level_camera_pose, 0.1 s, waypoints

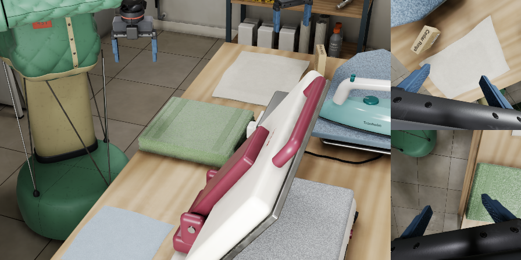R -193 744 1503, -1 100 0, 100 1 0, 100. L 294 741 1707, 0 100 1, -92 0 -40, 100. Camera 957, -1 56 83, 100 2 0
R452686626499600500600501500100 L573685677500600501408500460100

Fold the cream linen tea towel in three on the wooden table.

R460690630500600500599500484100 L573689671500600500408500460100
